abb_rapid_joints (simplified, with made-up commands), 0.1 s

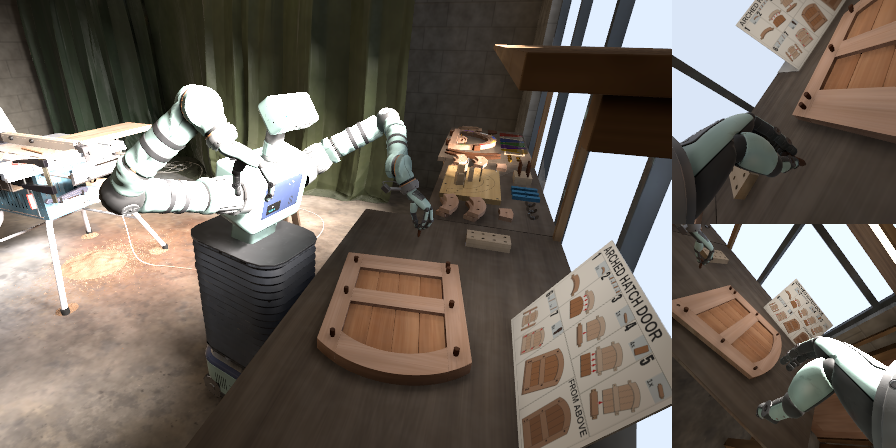R joints 127 115 -61 106 154 -117 51, 401 -385 346, 0 0 -100, 96 29 0, 59, tips 12 3 104, 18 75 105, 3 75 105. L joints 134 67 -113 113 91 -62 93, 584 151 109, 1 0 -100, -100 7 -1, 3, tips 13 -32 105, 19 -45 105, 5 -51 106. Torso joints 129. Base. Camera 968 -934 641, -49 76 -43, 84 55 1
T_ROB_R: MoveAbsJ [126.9,114.9,-61.2,106.1,154.2,-116.5,51.4], v10, fine, tool0;
T_ROB_R: g_MoveTo 58.7;
T_ROB_R: Set_thumb [12.5,3.4,104.4];
T_ROB_R: Set_index [17.9,74.7,105.3];
T_ROB_R: Set_middle [3.5,74.7,105.4];
T_ROB_L: MoveAbsJ [134.4,67.5,-112.9,112.5,91.4,-61.8,93.5], v10, fine, tool0;
T_ROB_L: g_MoveTo 3.3;
T_ROB_L: Set_thumb [12.9,-32.2,104.8];
T_ROB_L: Set_index [19.4,-45.2,105.2];
T_ROB_L: Set_middle [5.1,-51.2,106.1];
Set_torso [129.1];
Set_base [0.0,0.0,0.0];

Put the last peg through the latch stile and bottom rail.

T_ROB_R: MoveAbsJ [126.9,115.0,-61.2,106.1,154.1,-116.5,51.3], v10, fine, tool0;
T_ROB_R: g_MoveTo 58.2;
T_ROB_R: Set_thumb [12.6,2.9,104.3];
T_ROB_L: MoveAbsJ [138.2,60.3,-112.1,118.1,92.8,-67.6,108.4], v400, fine, tool0;
T_ROB_L: g_MoveTo 0.0;
T_ROB_L: Set_thumb [12.4,-43.6,100.8];
T_ROB_L: Set_index [18.8,-42.6,104.1];
T_ROB_L: Set_middle [4.8,-42.7,102.6];
Set_base [0.0,0.1,0.0];
